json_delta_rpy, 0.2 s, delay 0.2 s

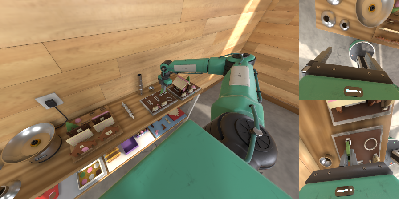R 540 -543 65, 0 0 -100, -100 6 0, 8. L 449 373 315, 0 0 -100, 0 -100 0, 110. Base. Camera 117 -51 601, 54 -44 -71, -63 -78 0

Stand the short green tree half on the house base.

{"right": {"position": {"x": 0.0, "y": 0.1, "z": -7.9}, "grip": 0.06}}
